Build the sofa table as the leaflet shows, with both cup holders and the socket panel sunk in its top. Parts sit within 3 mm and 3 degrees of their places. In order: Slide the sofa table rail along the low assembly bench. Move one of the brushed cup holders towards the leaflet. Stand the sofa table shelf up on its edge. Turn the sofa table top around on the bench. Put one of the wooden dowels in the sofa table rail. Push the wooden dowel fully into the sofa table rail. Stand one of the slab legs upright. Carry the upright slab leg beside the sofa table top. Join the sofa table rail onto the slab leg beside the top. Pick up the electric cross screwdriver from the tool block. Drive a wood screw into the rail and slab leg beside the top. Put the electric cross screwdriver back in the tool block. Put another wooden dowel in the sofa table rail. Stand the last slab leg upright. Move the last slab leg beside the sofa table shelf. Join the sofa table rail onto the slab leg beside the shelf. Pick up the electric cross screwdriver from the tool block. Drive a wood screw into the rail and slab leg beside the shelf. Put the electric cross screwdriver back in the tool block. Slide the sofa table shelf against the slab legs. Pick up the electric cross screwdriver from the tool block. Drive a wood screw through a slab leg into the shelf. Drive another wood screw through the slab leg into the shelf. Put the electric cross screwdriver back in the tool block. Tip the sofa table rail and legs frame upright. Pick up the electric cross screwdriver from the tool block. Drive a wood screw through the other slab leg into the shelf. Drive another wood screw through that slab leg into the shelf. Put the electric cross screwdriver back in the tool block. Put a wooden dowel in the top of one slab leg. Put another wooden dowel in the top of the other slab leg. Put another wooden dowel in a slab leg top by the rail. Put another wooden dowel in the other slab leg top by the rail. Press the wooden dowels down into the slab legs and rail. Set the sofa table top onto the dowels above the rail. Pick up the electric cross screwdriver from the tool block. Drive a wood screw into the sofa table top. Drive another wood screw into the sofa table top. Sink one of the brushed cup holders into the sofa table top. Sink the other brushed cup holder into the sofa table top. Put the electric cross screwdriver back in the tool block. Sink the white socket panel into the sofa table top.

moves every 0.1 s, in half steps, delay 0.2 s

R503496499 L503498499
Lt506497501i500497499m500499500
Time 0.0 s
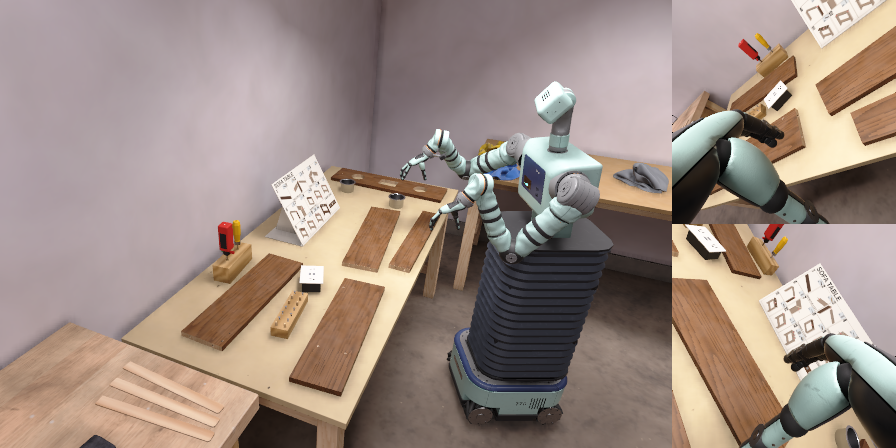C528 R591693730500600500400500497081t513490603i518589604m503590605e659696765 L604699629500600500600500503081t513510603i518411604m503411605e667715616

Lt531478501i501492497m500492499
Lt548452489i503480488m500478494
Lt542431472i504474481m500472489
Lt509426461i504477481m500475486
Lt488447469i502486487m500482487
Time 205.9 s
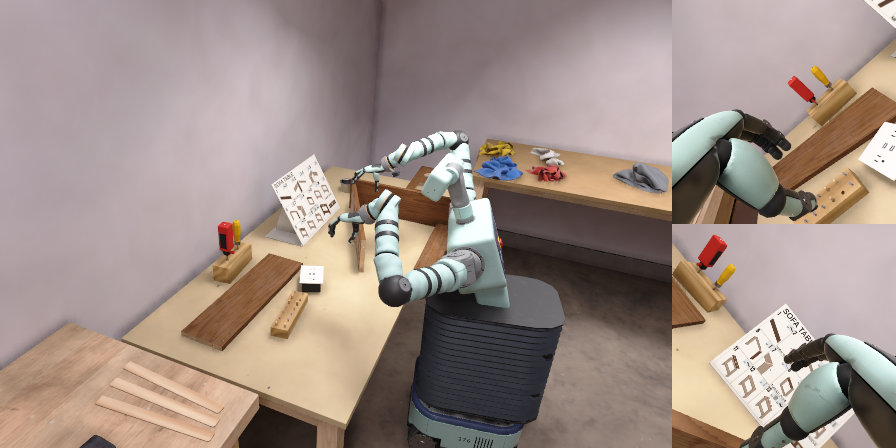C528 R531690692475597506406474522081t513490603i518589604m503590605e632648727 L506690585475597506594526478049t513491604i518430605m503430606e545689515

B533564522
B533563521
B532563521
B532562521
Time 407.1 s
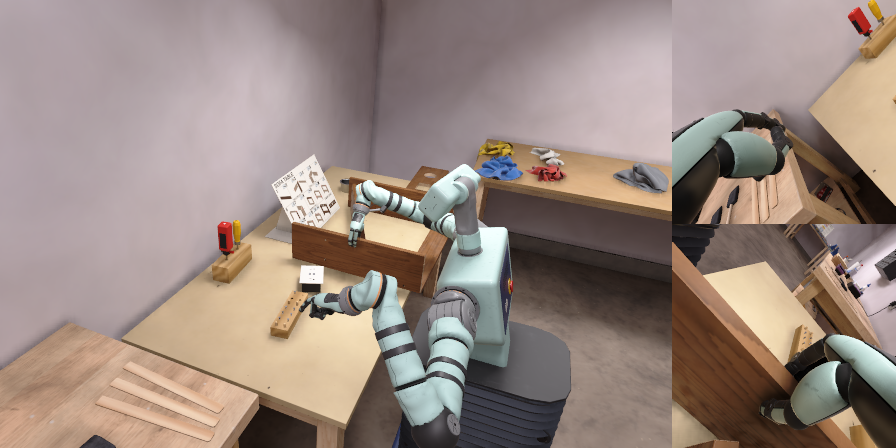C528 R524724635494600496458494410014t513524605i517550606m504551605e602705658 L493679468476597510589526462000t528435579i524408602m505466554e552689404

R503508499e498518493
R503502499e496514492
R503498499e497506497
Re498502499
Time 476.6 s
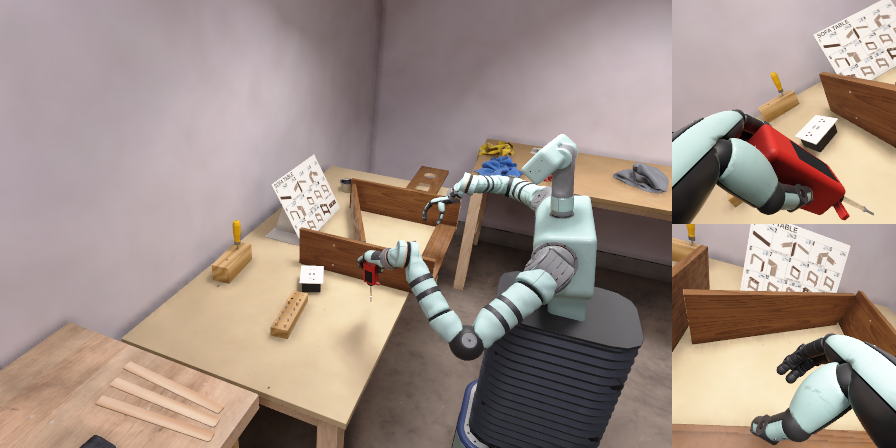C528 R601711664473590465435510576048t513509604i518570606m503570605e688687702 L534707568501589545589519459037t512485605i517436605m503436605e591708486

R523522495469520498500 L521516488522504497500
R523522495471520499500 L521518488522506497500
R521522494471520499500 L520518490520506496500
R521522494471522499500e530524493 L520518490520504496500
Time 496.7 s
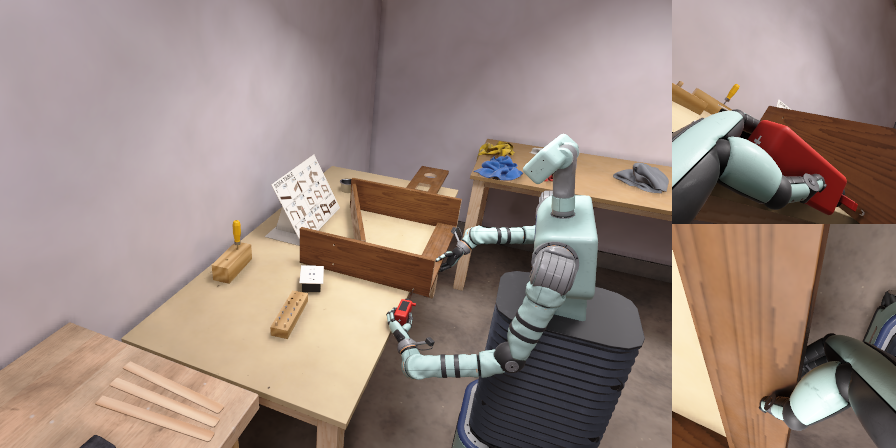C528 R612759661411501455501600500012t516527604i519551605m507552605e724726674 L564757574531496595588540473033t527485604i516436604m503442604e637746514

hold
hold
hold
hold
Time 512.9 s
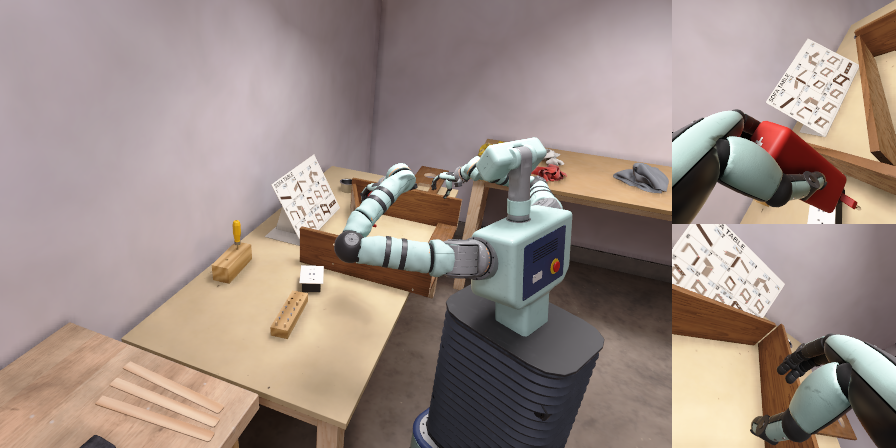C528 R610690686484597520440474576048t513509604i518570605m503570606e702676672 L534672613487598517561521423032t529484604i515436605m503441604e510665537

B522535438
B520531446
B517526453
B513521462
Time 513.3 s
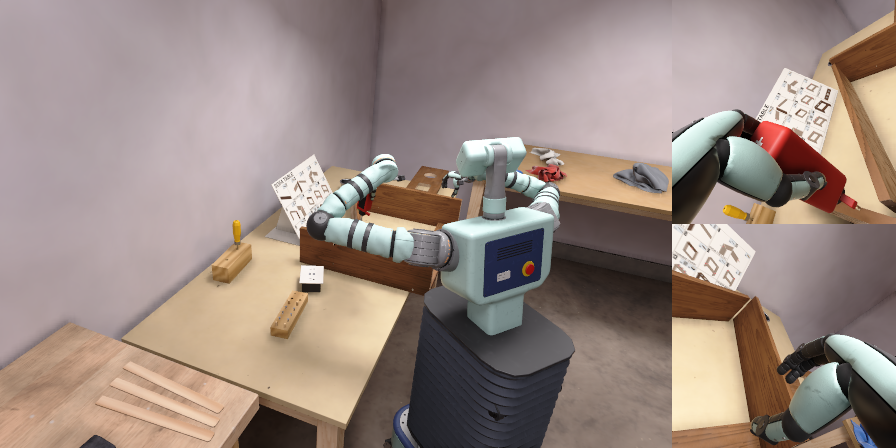C528 R621690691489597524460474588048t513509604i518570605m503570606e707676657 L530672638492598519540521411032t529484604i515436605m503441604e491665565

B510516472
B506510482
hold
hold
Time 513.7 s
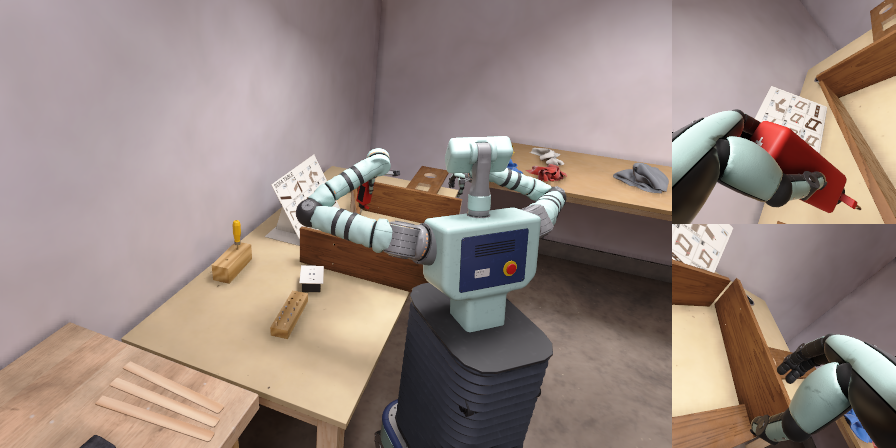C528 R627690693492597525471474592048t513509604i518570605m503570606e709676649 L530672651494598520529521407032t529484604i515436605m503441604e483665583

Lt495474493
hold
hold
hold
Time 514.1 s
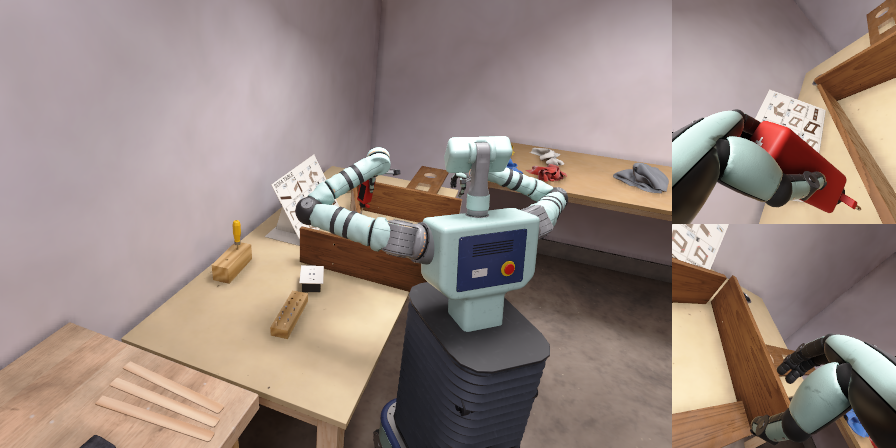C528 R629689692492596525472474592048t513509604i518570605m503570606e709676648 L531672652494598520528521406032t528484604i515436605m503441604e482665585

hold
hold
L491496495500498500500
L477498493
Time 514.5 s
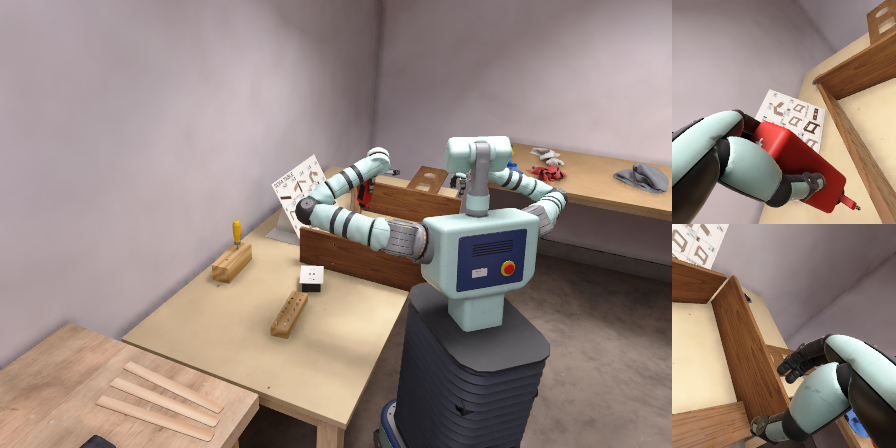C528 R628690693492597525472474592048t513509604i518570605m503570606e709676648 L531672653495598520528521406033t527484604i515436605m503441604e482665585

L459498491501496498500
L441500487501492498500
L423502486500490500500e480520445
L409504483499488497500e482520438
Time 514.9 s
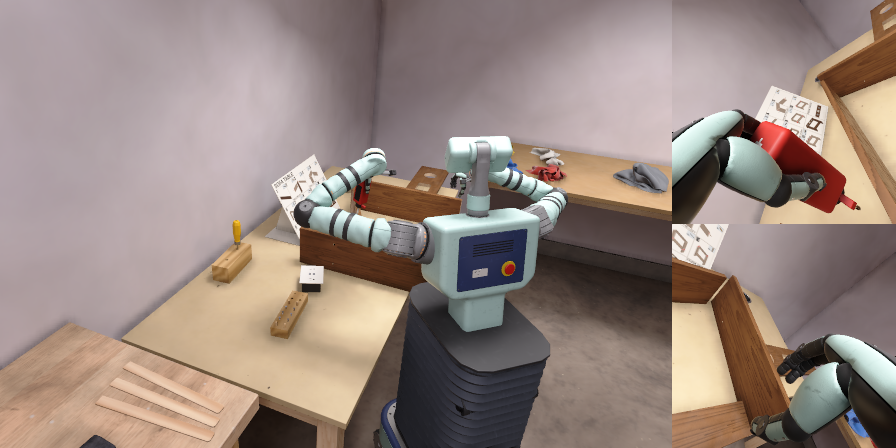C528 R629690693492597525472474592048t513509604i518570605m503570606e709676648 L526673652495598520530521407033t527484604i515436605m503441604e480666581

L403506481499488497500e486516434
L401506481498488499500e489514437
L401506481498486499500t497473492m501507498e492518447
L401508483501486498500
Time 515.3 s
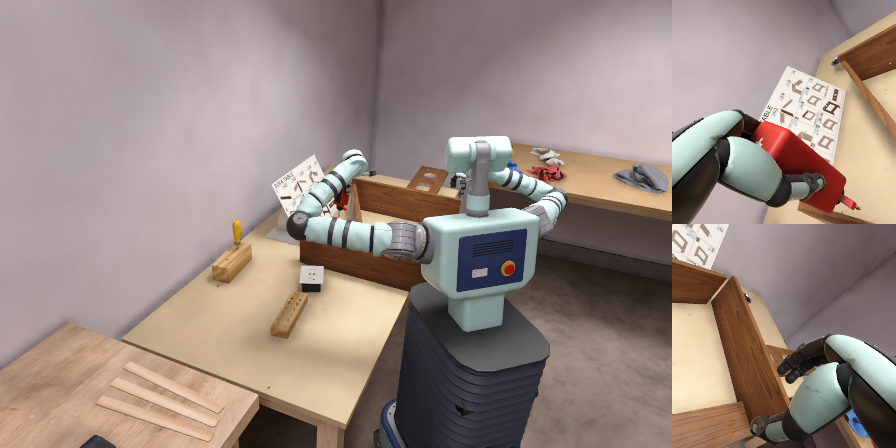C528 R628690693492597525472474592048t513509604i518570605m503570606e709676648 L509674649495598519537520409033t527484604i515436605m503441604e476669566

L401510483501488498500
L401510483498486499500
L402512483498486499500e501528484
L402512483499486497500e502532494
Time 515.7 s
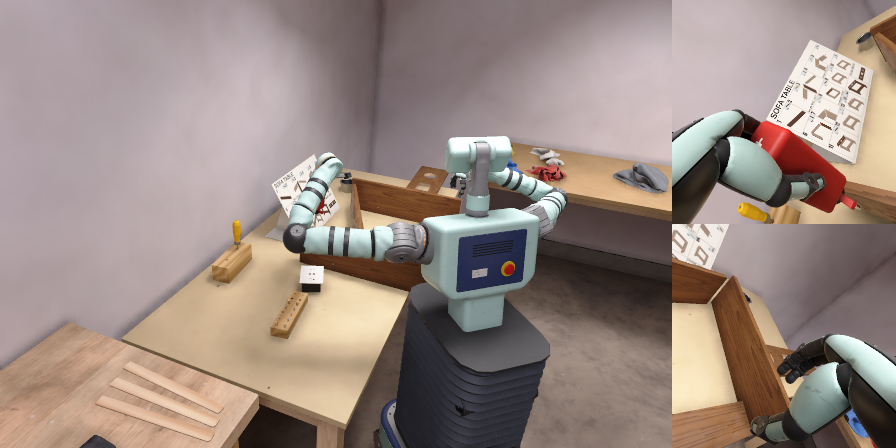C528 R628690693492597525472474592048t513509604i518570605m503570606e709676648 L483677645496598518547518413033t527484604i515436605m503441605e475673554

L402514483499486497500
L402516483500486500500
L406518484501486498500
L406520486499486497500t498474492
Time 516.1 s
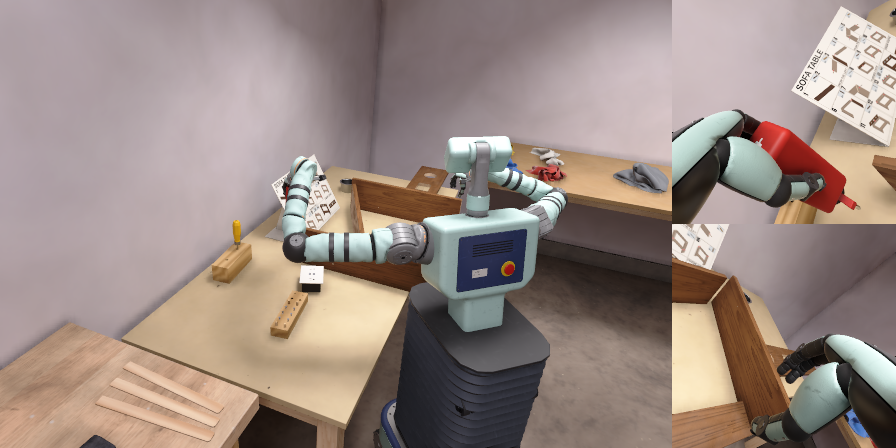C528 R628690692492597525472474592048t513509604i518570605m503570606e709676648 L461681642496599517556516418033t527484604i515436605m503441605e475679551

L404520486498486499500e503516524
L406520486500486500500
L408522487501484498500
L409524488499484497500
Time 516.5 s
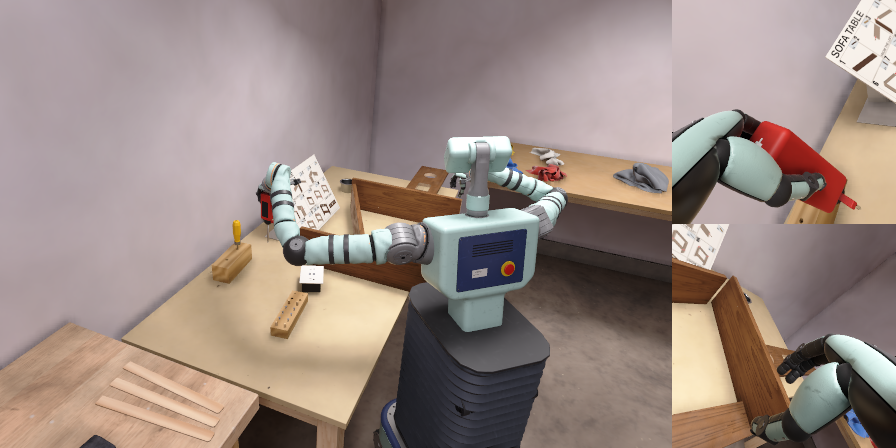C528 R628690692492597525472474592048t513509604i518570605m503570606e709676648 L438687638497599516564514425033t528484604i515436605m503441605e476682552

L411524488498486499500
L415524489500486500500
L427520491500488500500
L443512494500490500500
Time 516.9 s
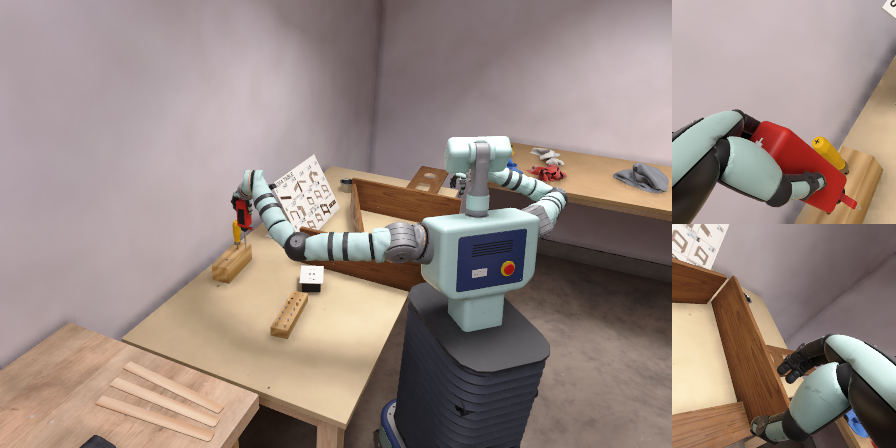C528 R628690692493597525472474592048t513509604i518570605m503570606e709676648 L416693635498599514572511432033t528484604i515436605m503441605e476682560

L461506496
L478500497499496502500
L494496500
hold
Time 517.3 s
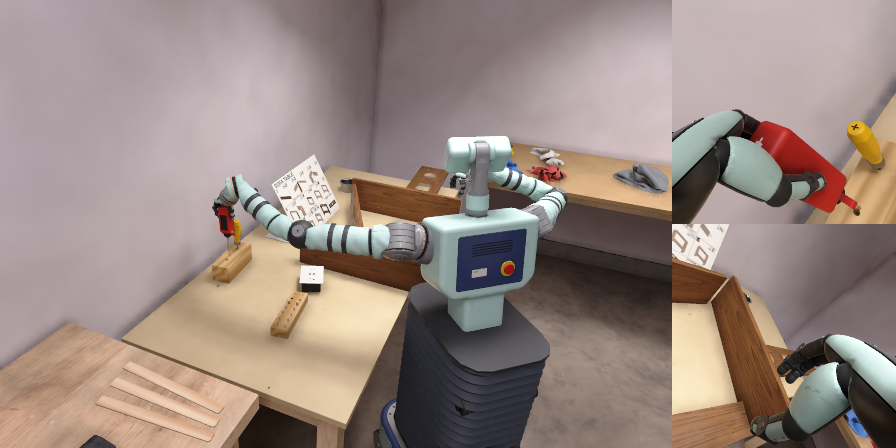C528 R628690693493597525472474592048t513509604i518570605m503570606e709676648 L402698633499599514577510437033t528484604i515436605m503441605e477677570

hold
hold
hold
hold
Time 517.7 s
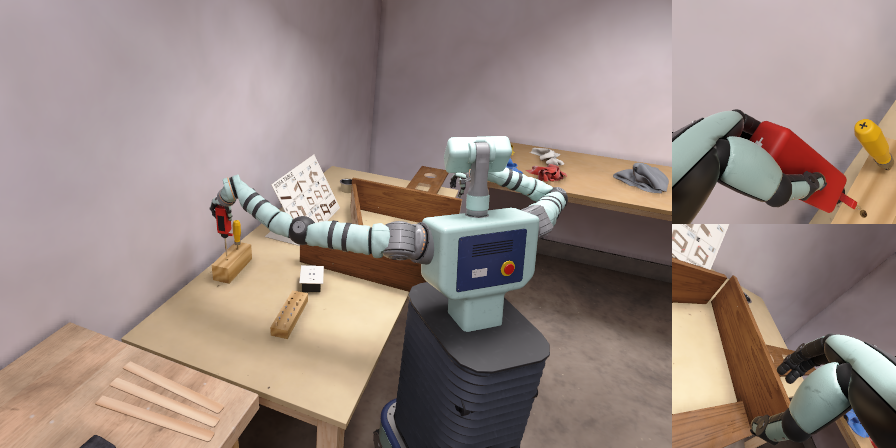C528 R628690692493597525472474592048t513509604i518570605m503570606e709676648 L400699634498599514578510438033t528484604i515436605m503441605e478675572

L506492500
L508490501
hold
hold
L504498495500502500500
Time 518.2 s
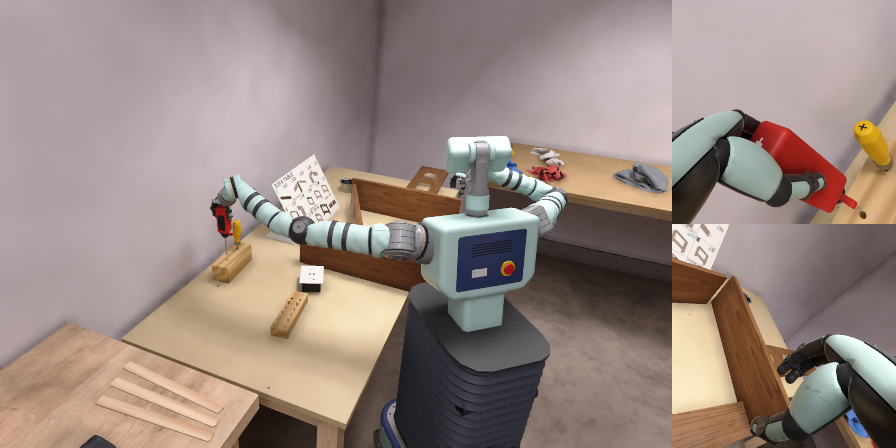C528 R628690692493597525472474592048t513509604i518570605m503570606e709676648 L401699634498599514578510438033t528484604i515436605m503441605e478675572

L503504497498504499500
L503508497496504499500
L503510497496504499500
L503512497
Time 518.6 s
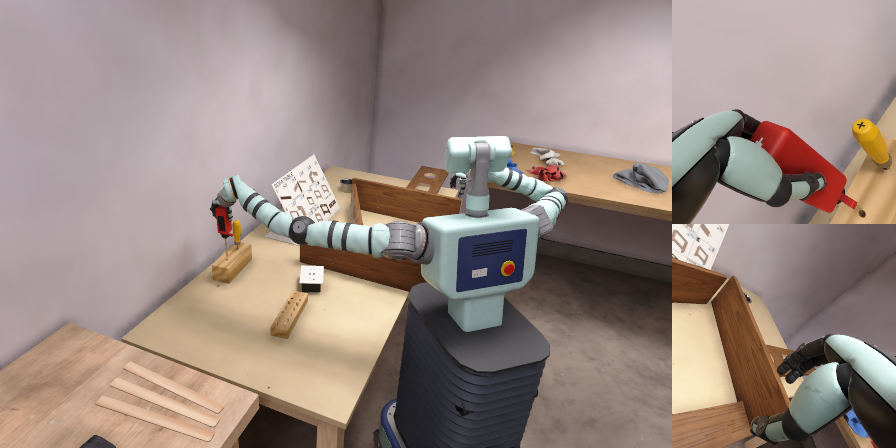C528 R628690692493597525472474592048t513509604i518570605m503570606e709676648 L401700634498599513577510437033t528484604i515436605m503441605e478675573

L503514497
L503520497
L505528497
L505534497
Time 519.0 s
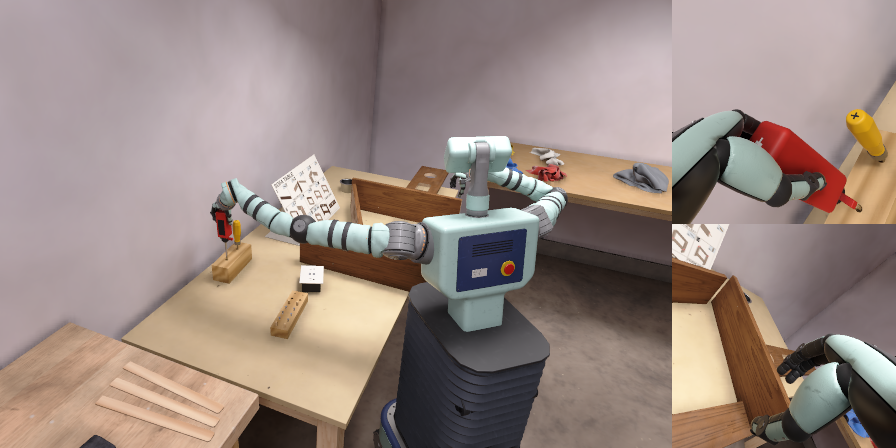C528 R628690692493597525472474592048t513509604i518570605m503570606e709676648 L400704634499599511576508435033t528484604i515436605m503441605e478676574

L505536497
L505530497
L505524497
L505514497
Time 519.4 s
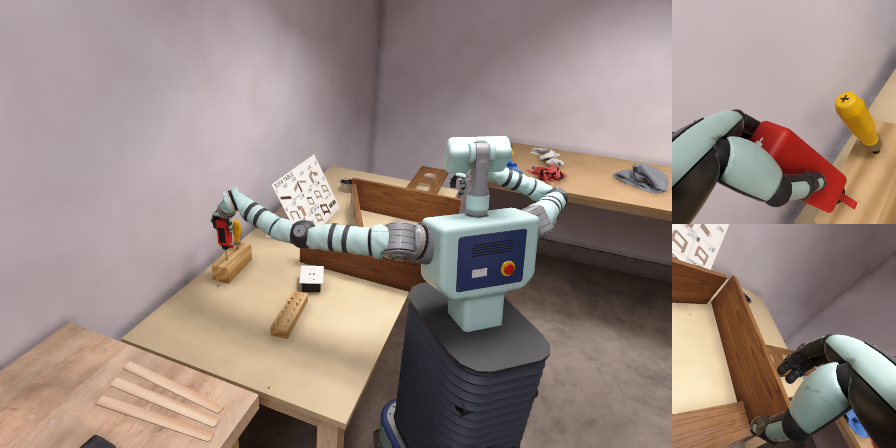C528 R628690692493597525472474592048t513509604i518570605m503570606e709676648 L400712634499599511576508435033t528484604i515436605m503441605e479680574

L505504497t498474492
hold
hold
hold
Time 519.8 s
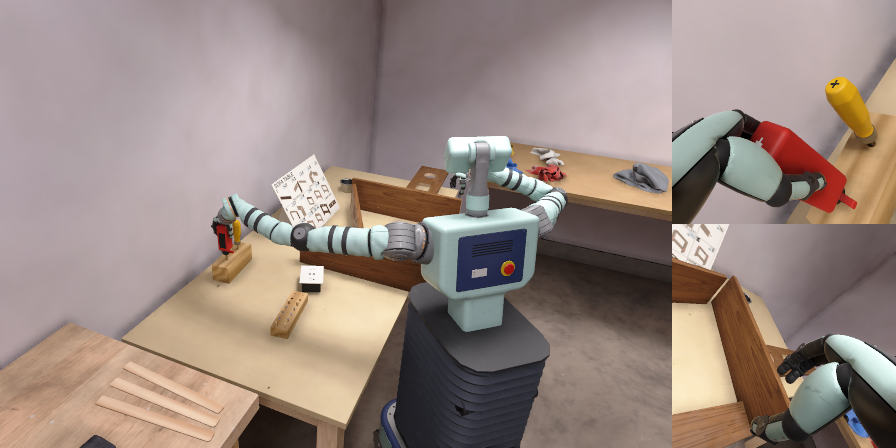C528 R628690692493597525472474592048t513509604i518570605m503570606e709676648 L400718634499599511576508435033t528484604i515436605m503441605e479682574

hold
L505494497t498480495i500510498m500505498
Lt499493499i500503500m500502500
Lt500501500i500499500m500499500
Lt500501500i500498500m500498500
